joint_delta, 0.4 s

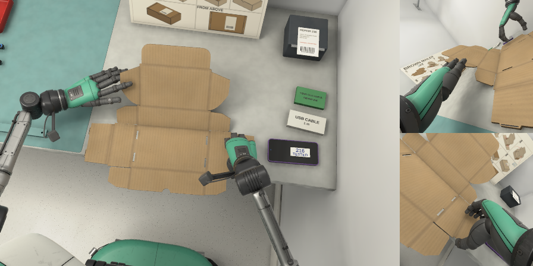R joints 4 40 -18 117 26 -65 19, 446 -212 834, 0 0 -100, 97 23 0, 71, tips 15 4 124, 21 89 125, 4 90 125, -13 90 122, -27 90 109. L joints 30 22 -16 56 107 -60 -94, 581 153 824, 30 -55 -78, -39 68 -63, 32, tips 55 -104 75, 29 -148 91, 2 -154 99, -18 -145 97, -39 -121 88. Torso joints 306. Base. Camera 148 -140 1829, 34 2 -94, 14 -99 3

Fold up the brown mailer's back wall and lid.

R488517518445531562463501t500500500i500500500m500500500r500500500l500501499 L501500500499499501499497t500500500i495507509m506497496r500500500l499498497 B500500500
